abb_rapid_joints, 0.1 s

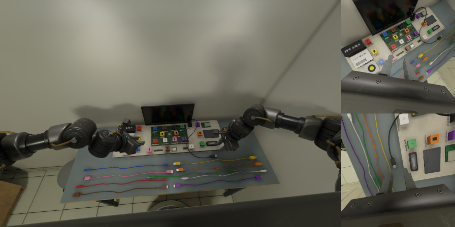R joints 51 50 -81 99 -63 -20 37, 432 -310 105, 3 17 -98, 100 2 3, 29. L joints 55 42 -85 125 -44 -46 97, 446 114 220, 42 -43 -80, -71 -70 0, 29. Torso joints 917. Base. Head -5 52. Camera 126 -7 826, 61 -5 -79, -9 -100 0
T_ROB_R: MoveAbsJ [51.4,50.0,-81.3,98.6,-62.7,-20.3,37.3], vmax, fine, tool0;
T_ROB_R: g_MoveTo 28.7;
T_ROB_L: MoveAbsJ [55.2,41.7,-85.1,124.7,-44.5,-46.1,97.0], vmax, fine, tool0;
T_ROB_L: g_MoveTo 28.7;
Set_torso [917.1];
Set_base [0.0,0.0,0.0];
Set_head [-5.0,51.9];

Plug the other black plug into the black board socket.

T_ROB_R: MoveAbsJ [50.0,48.3,-83.2,94.5,-61.8,-20.3,30.4], vmax, fine, tool0;
T_ROB_L: MoveAbsJ [56.6,40.9,-85.4,124.3,-47.2,-45.6,99.7], vmax, fine, tool0;
